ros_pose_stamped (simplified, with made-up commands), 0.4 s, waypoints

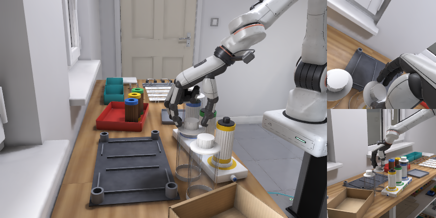R 646 101 189, 0 0 -100, 91 -42 0, 55, tips 21 28 177, 33 105 178, 9 105 178, -14 57 94, -30 55 85. Base. Camera 1004 760 484, -35 -87 -33, -93 37 3
pose: {position: {x: 0.6464, y: 0.1012, z: 0.1890}, orientation: {x: 0.842, y: 0.540, z: -0.002, w: 0.000}}
gripper: {position: 0.0550}
thumb: {thumb_x: 0.0210, thumb_y: 0.0284, thumb_z: 0.1769}
index: {index_x: 0.0335, index_y: 0.1045, index_z: 0.1785}
middle: {middle_x: 0.0086, middle_y: 0.1049, middle_z: 0.1777}
ring: {ring_x: -0.0143, ring_y: 0.0572, ring_z: 0.0943}
little: {little_x: -0.0304, little_y: 0.0551, little_z: 0.0848}
base: {forward: 0.0000, left: 0.0000, turn_left: 0.000}

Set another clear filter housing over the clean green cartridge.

pose: {position: {x: 0.6470, y: 0.1005, z: 0.1891}, orientation: {x: 0.837, y: 0.547, z: -0.002, w: 0.000}}
gripper: {position: 0.0226}
thumb: {thumb_x: 0.0215, thumb_y: 0.0355, thumb_z: 0.1762}
index: {index_x: 0.0337, index_y: 0.0878, index_z: 0.1778}
middle: {middle_x: 0.0086, middle_y: 0.0894, middle_z: 0.1778}
ring: {ring_x: -0.0143, ring_y: 0.0572, ring_z: 0.0944}
little: {little_x: -0.0300, little_y: 0.0551, little_z: 0.0849}
base: {forward: 0.0005, left: -0.0008, turn_left: 0.000}
